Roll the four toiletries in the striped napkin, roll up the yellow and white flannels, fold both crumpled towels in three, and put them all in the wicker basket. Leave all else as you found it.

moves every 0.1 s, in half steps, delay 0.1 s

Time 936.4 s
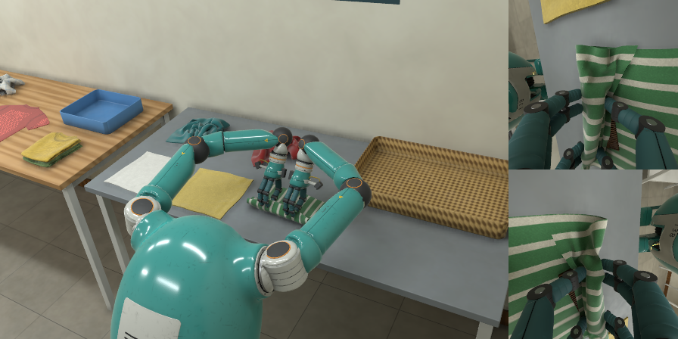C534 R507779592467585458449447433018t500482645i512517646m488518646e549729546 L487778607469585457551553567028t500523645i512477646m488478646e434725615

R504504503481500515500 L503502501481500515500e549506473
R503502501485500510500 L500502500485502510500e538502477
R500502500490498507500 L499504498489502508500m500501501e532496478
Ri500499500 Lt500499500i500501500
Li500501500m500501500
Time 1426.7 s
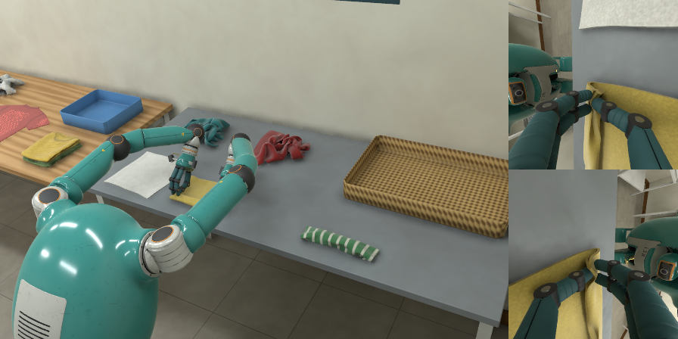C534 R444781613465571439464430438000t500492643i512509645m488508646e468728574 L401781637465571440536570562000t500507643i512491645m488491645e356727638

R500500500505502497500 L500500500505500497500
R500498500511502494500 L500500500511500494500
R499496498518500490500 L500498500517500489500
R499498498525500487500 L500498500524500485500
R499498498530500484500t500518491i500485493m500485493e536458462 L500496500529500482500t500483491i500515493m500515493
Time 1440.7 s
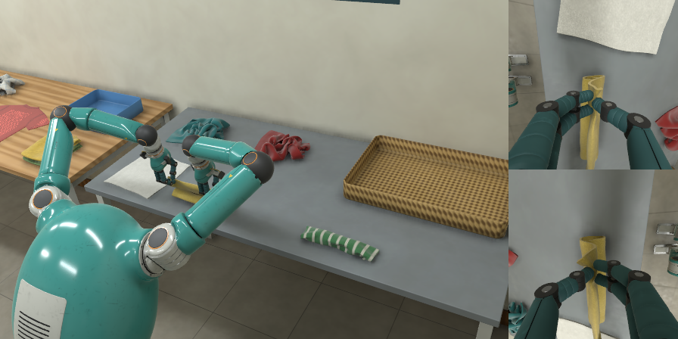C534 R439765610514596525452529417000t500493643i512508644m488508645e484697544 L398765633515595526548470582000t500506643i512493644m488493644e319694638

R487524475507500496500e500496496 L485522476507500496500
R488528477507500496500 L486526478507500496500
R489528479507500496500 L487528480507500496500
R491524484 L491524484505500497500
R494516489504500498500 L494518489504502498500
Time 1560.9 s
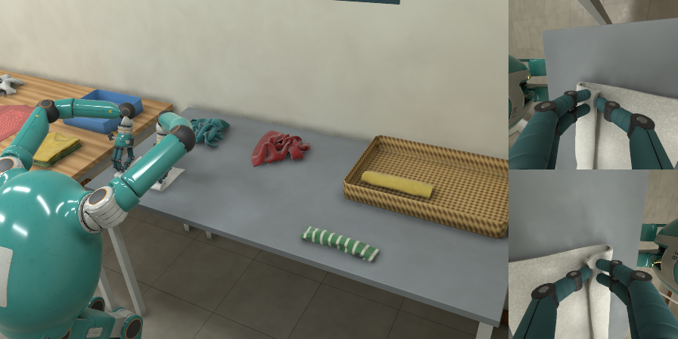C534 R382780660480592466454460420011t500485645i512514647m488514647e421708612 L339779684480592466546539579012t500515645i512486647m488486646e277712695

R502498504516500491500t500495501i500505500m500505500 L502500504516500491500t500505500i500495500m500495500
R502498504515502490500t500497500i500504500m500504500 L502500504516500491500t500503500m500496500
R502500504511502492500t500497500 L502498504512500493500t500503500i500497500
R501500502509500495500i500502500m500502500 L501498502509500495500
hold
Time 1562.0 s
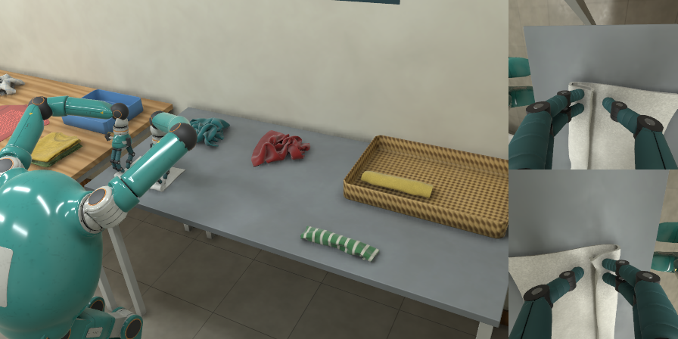C534 R383780661488597480451477416026t500478646i512521647m488521647e423704608 L340779686489597481549523584026t500522645i512479647m488479647e273708694

R502494487508500493500 L501494490509500495500
R503494485510500493500i500503500 L501494486511500494500i500496500m500497500
R501498488509500495500t500496500i500505500m500505500 L498496488506500494500t500505500i500495500m500495500
R497498490505500497500i500504500m500504500 L498498492504500495500t500504500
R495500491504500498500t500494500i500507500m500507500 L496500493504500498500t500506500i500494500m500493500
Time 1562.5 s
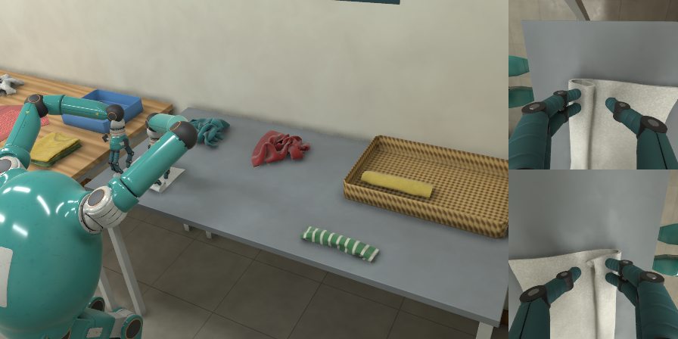C534 R383779658493599487450485414038t500472646i512527647m488527647e425700603 L340778683493599487550515586039t500528646i512473647m488473647e270705693

R495500491504500498500t500497500i500503500m500503500 L495500491504500498500t500503500i500497500m500497500
R497500490504500498500t500493500i500507500m500507500 L495500491504500498500t500507500i500493500m500493500
R495502491504500498500t500497500i500503500m500503500 L495502491504500498500t500503500i500496500m500497500
R495504491504500498500t500492500i500507500m500507500 L495504491505500497500t500507500i500492500m500493500
R496506493507500496500 L495506491507500496500
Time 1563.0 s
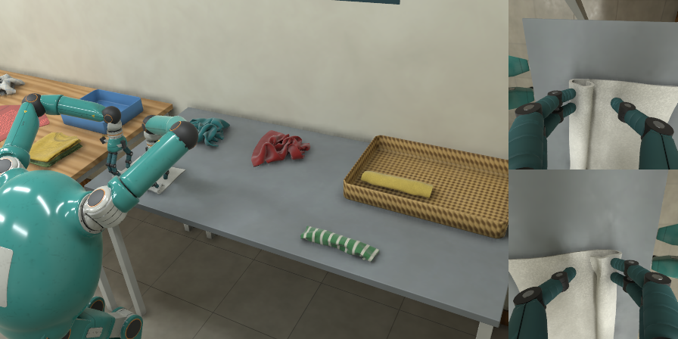C534 R382779656495599491450489414051t500465646i512534647m488534647e425699601 L339778681495599491550510586052t500535646i512466647m488466647e268704693

R495514491511500492500 L495512491512500493500i500496500
R495518491515500490500i500503500m500503500 L494518494516500491500i500498500m500497500
R497516495516500491500 L497518495514500492500t500501500
R498512496512502493500 L498512496511500494500t500501500
R499508498 L499506498
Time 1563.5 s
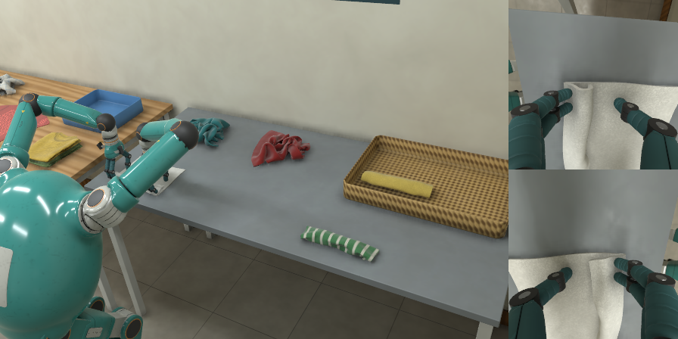C534 R381782655502600503450504414060t500461646i512538647m488538647e426698599 L338782679501600502550497586060t500539646i512462647m488462647e266703693

R500508500502500499500i500501500 L500504500501500497500m500499500
L500506500
hold
Rt500501500i500500501m500499500 Lt500499500m500499500
Rm500499500
R499508498 L500506500503500501500i500500501m500500501
Rt500505499i500496500m500496500 L499506498t500495500i500504500m500504500
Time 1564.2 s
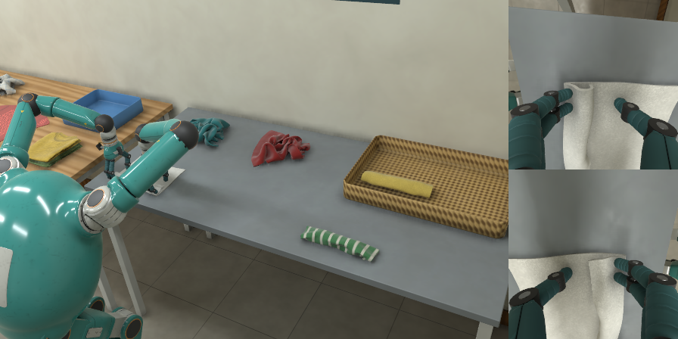C534 R381782655502600503450504414059t500461646i512538646m488538646e426698599 L338782679502600503550496586059t500539646i512463646m488462646e266703693

R499508498t500503499i500497500m500497500 Lt500497500i500503500m500503500
R498508496502500499500t500506499i500496500m500496500 L499506498t500494499i500504499m500504499
Rt500512498i500490499m500490499e497494499 L499506498502500499500t500487498i500510499m500510499
R499508498t500502500i500499500m500499500 L499504498t500498500i500501501m500501501
R497506499502500499500t500508499i500493500m500493499 L498504501t500492499i500507500m500507500
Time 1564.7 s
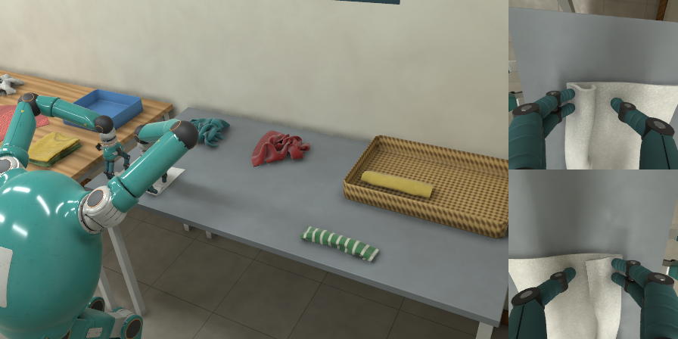C534 R380782654502600504450504414044t500470644i512531645m488531646e426697599 L337782678502600504551496586043t500529645i512469645m488469646e266703693

R499506498t500498502i500499502m500500501 L498504501502500499500t500503501i500500501m500500501
R499506498502500499500t500504500i500498501m500497500 L497506499t500500501i500502501m500503501
R499506498t500498501i500499501m500499501 L497506499502500499500t500498500i500502500m500502500
R499508498502500499500t500505499i500497500m500497500 L497506499t500498500m500502500
Rt500500501i500499501m500499501 L497506499t500495499i500503500m500503500
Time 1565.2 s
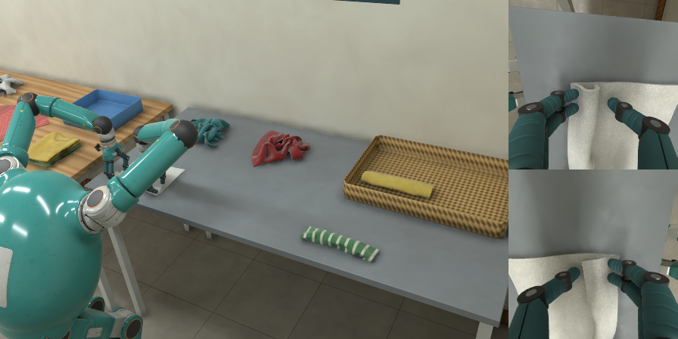C534 R380782653503600505450505414038t500472645i512528645m488527646e426697598 L337782678503600505550494586039t500528645i512472646m488472646e265703693

R499508498t500504499i500498500m500498500 L497506499503500501500t500490498i500507499m500507499
R499508498502500499500t500512497i500492499m500491499 L497506499t500499500i500499501m500500501
R499508498t500522492i500484497m500484496 L497506499502500499500t500494499i500505500m500505500
R499506498t500523491i500482496m500482495 Lt500486495i500511497m500512497
Rt500517493i500485496m500485495 L499506498t500477491i500517495m500518495
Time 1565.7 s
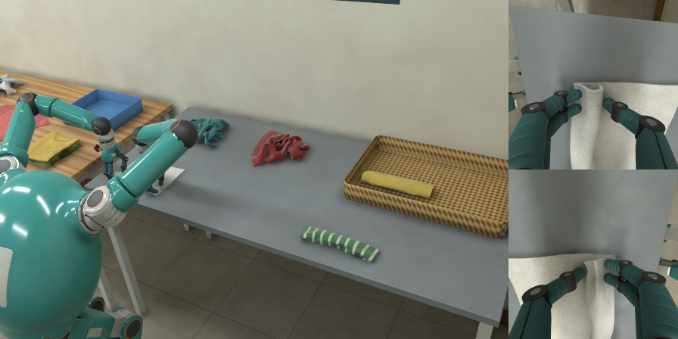C534 R379783652503600506450506414012t500488641i512517644m488516644e426696598 L336782677504600506550493586027t500521644i512477645m488477646e265703693

R500504500502500499500t500506499i500492499m500492499 L499504498i500516495m500516495
Rt500501502i500498501m500497501 L499502498t500492498i500508499m500508499
R499502498t500498503i500500502m500499502 Lt500500502i500502501m500502501
Rt500497502i500501501m500500501 Lt500503503i500499502m500499502
Rt500497502i500501501m500501501 Lt500503503i500499502
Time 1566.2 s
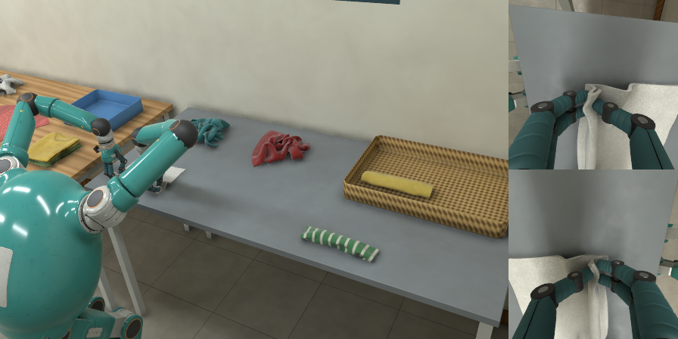C534 R379783652504600507450508414005t500491642i512512644m488512645e426696598 L336783676504600506550493586001t500507641i512489643m488489644e265703693

Rt500497502i500502502 Lt500504503i500498502m500498502
Rt500497502i500503502m500502501
Lt500502502
Rm500503502 Lt500502501i500498501m500498501
Rt500499501i500504502
hold
Lm500497501
Rt500499500 Lt500501500i500497501
R500504500t500497500i500506502m500505501 Lt500504501i500495502m500494502
R503504501498500501500t500494500i500507502m500507501 L501500502t500507501i500493502m500493502
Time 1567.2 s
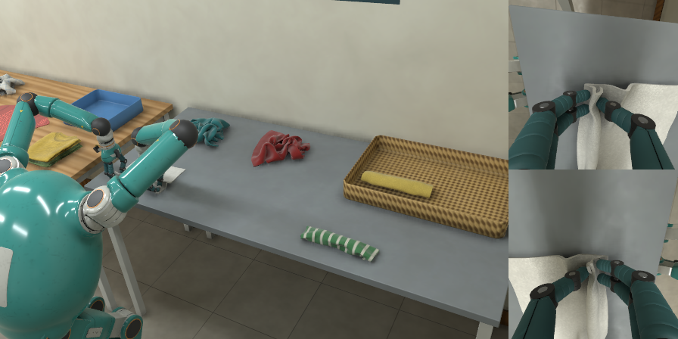C534 R379783652504600507450508414011t500485645i512513645m488513646e426696598 L336782677504600506550493586009t500514645i512487645m488488645e265703693

R504502503t500489500i500513502m500513501 L502500504t500513501i500487502m500487502
R502500504496502502500t500494500i500509502m500508501 L502498504499500503500t500507500i500492501m500492501
R502500504t500490500i500516501m500514501 L502498504t500511500i500485501m500485501
R502496504496500500500t500496500i500513501 L502496504498500501500t500503500i500491500m500490500
R501490502t500492500i500517500m500514500 L502488504t500508500i500486500m500485500e498490496
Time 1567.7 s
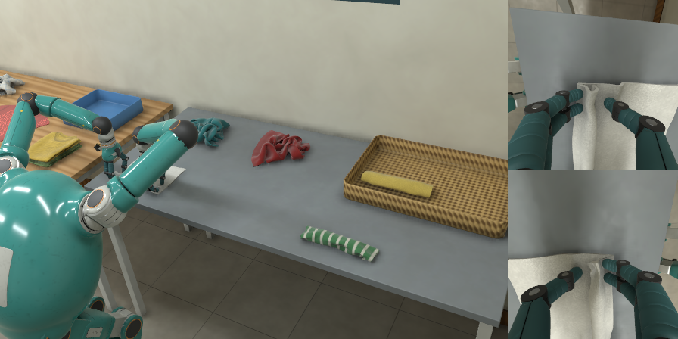C534 R380782653503600504449505414036t500473645i512526646m488527646e426696598 L337781677502600505550494586037t500527645i512473647m488473647e265703693

R502482504498500501500t500495500i500513501m500511500 L502482504498500501500t500504500i500491500
R502476504498500501500t500494500i500511500m500505500 L502476504498500501500t500506500i500495500m500495500
R501476502496500502500t500496500i500501500m500501500 L501476502498500501500t500505500i500499500
R501482502i500497500m500498500 L501480502498500501500i500501500m500502500
R501488502i500495500 L501488502t500502500
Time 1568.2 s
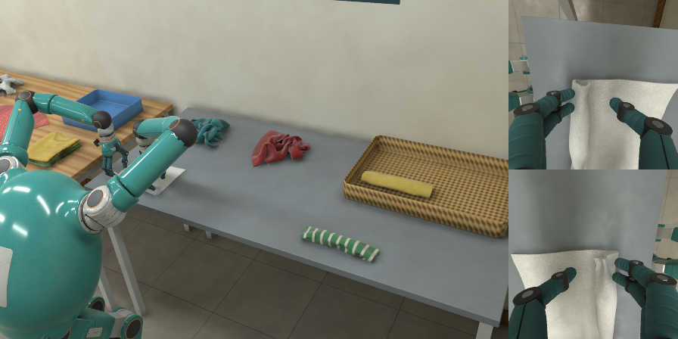C534 R380777654502600502449503414053t500466645i512537646m488535646e426695597 L337776678502600504550496586052t500534645i512466647m488465647e264700692

L501494502
R500498500 L500498500
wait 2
R499500498i500499500m500499500 L499502498i500501500m500501500
R499502494502500499500t500503500i500498500m500498500 L495502496502500499500m500501500
R497504490505500497500t500502500 L490504494504500498500t500496500i500503500m500503500
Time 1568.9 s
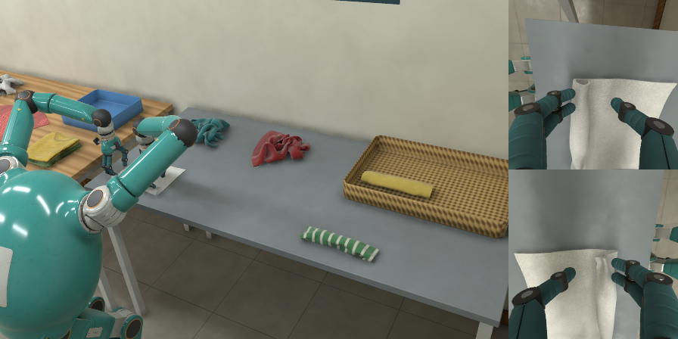C534 R380776653502600502449503414051t500466645i512534647m488534646e426695597 L337775678502600504550496586051t500534645i512467647m488467647e264700691

R495506487507500496500t500503500i500498500m500498500 L488506491505500497500t500497500i500503500
R494506485507498496500i500497500m500497500e500492491 L487506489504500495500t500497500
R495508487507498496500t500503500e498490492 L488506491504500495500t500497500i500503500m500503500
R494510489509500495500i500497500m500497500 L489510492509500495500
R495512491511502494500t500503500 L492512493511500494500t500494499i500505499m500505499
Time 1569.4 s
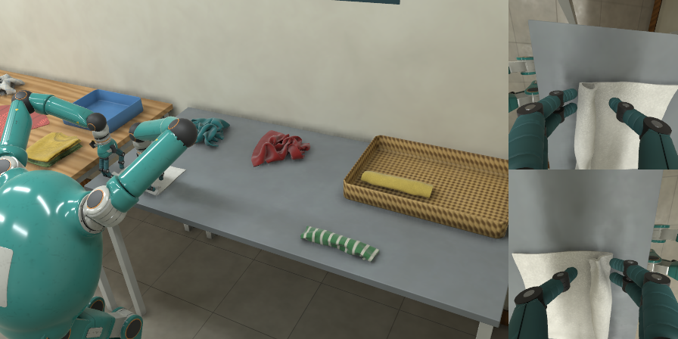C534 R379778650505599509450510414044t500469645i512531647m488531647e426693595 L334777676505600508550490586044t500531646i512470647m488470647e261700691

R496510493509500495500t500506499i500495499m500495499 L493510492511500494500t500499500i500501500m500501500
R497508495507500496500t500501500i500499500m500499500 L497508495507500496500t500496499i500504499m500503499
R498506496t500504499i500496499m500496499 L501504497504500498500t500501500i500501500m500501500
Rt500499501i500500501m500499501
hold
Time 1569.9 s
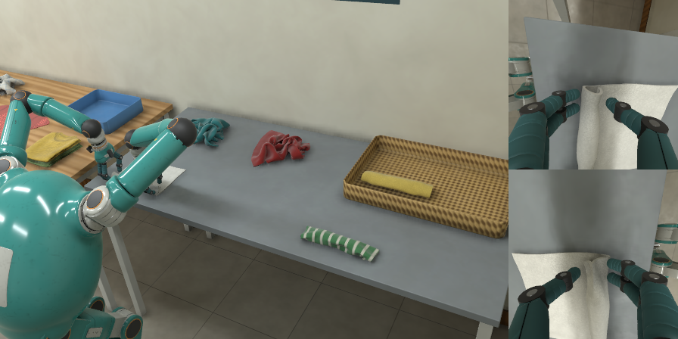C534 R378780649509598515450518415036t500474645i512527646m488527646e426693594 L333779675509598515550483585037t500527645i512474646m488473646e260699691

hold
R500500500498500501500t500501500i500499500m500499500 L500502500498500501500i500499500m500499500
R500500500496500502500t500501500 L498502501496500502500t500497500i500502500m500502500
R501500502495500503500t500504499i500496499m500496499 L498502501495500503500t500498500
R501502502493500504500t500504500i500496500m500496500 L501502502493500504500i500501500m500501500
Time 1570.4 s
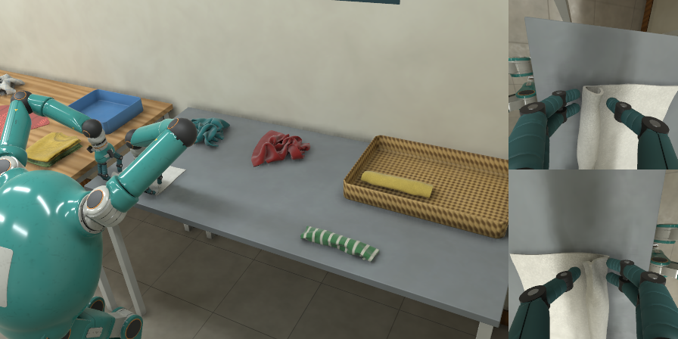C534 R378780649507599513450515415035t500474646i512526647m488526647e426693595 L332779675508599513550485585035t500526645i512474646m488474646e260700691

R500502500491500505500t500503499i500498499m500498499 L501502502491500505500t500495499i500504499m500504499
R500502500491500505500t500506499i500496499m500496499 L500502500491500505500t500496500i500504500m500504500
R501502502493500504500t500501500i500499500m500499500 L500502500493500504500m500504501e504500500
R501502502493498504500t500503500i500498500m500498500 L500502500493500504500t500497501i500503501m500503501e506498499
R501502502491500505500t500501501m500499501 L501502502491500505500t500497501i500504501m500504501
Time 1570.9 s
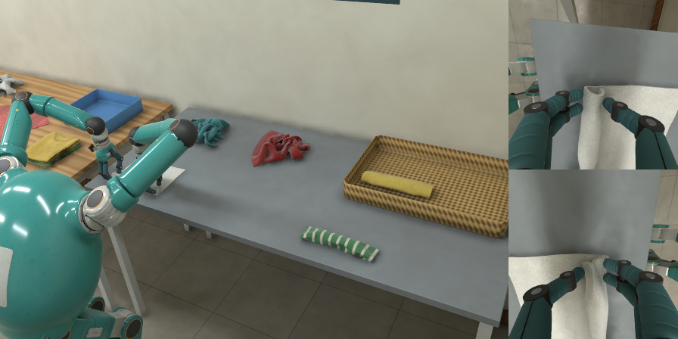C534 R378780649503600505450506414026t500479645i512522646m488522646e426695596 L333780674504600506550493586027t500522645i512478646m488478647e261700692

R501502502491500505500t500504501i500496501m500496501 L499502503491500505500t500498500i500501500m500502500
R501500502492500507500m500496500 L498502501492500507500t500494499i500505499m500505499
R500500500492500507500t500504500i500496500m500495500 L500502500491500505500t500491497i500507498m500508498
R501502502489500506500i500494500m500495500 L503502501488500507500m500507498
R501502502486500508500t500504499i500497499m500497499 L502500504486500508500t500494498i500506499m500506499
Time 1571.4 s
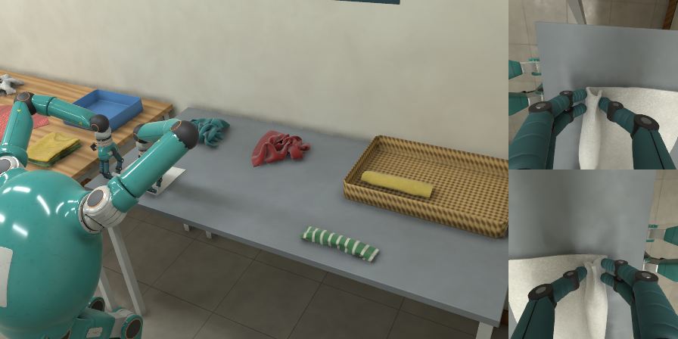C534 R378781649498600497450496414017t500483646i512518647m488517647e427697597 L332780675498600496550504586011t500513643i512485645m488486645e263702692

R502500504486500508500t500507497i500495498m500495498 L499500503487500509500t500496499i500504499m500504499
R501500502486500508500t500510497i500494498m500494498e495506512 L501502502487500509500i500503499
R501500502486500508500 L501502502486500508500t500497499i500503499m500503499
R501500502486500508500 L501500502488500507500
R501500502489500506500t500504499i500496499m500496499 L501500502489500506500t500498500
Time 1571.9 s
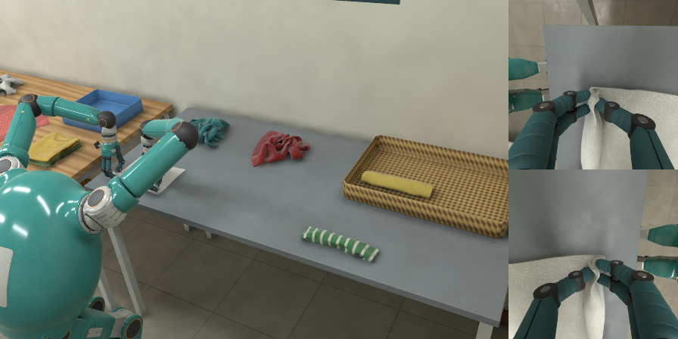C534 R378781649491598484450481415003t500492643i512512645m488511645e426700601 L332780675490598484549519585004t500510642i512489645m488489645e266705693

R500500500493500504500 L500500500491500505500t500498500
R500500500497500504500 L500500500
Ri500496499m500496499 Lt500498500i500503500m500503500
R500500500500500500500
Lt500497499
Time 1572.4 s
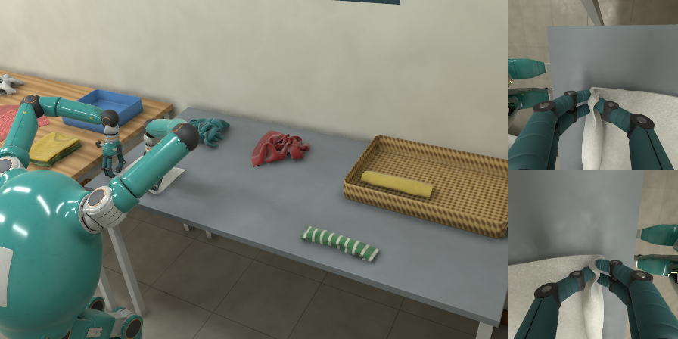C534 R378781649488597480451477416002t500492644i512511645m488511645e426701601 L333780675488597480549523584003t500509643i512489645m488489645e267706694

Rt500504499m500496499 Li500504499m500504499
Lt500496499
Rt500505498i500496499 Li500504499
Rm500495499
Rm500495498 Lt500496499i500505499m500504499
Rt500505498i500495498 Lm500505498
Lt500495498i500505498
hold
R501500502498500501500 L500500500498500501500i500505498
R501498502493500504500 L501498502493500504500
R502498504486500508500 L502498504486500508500
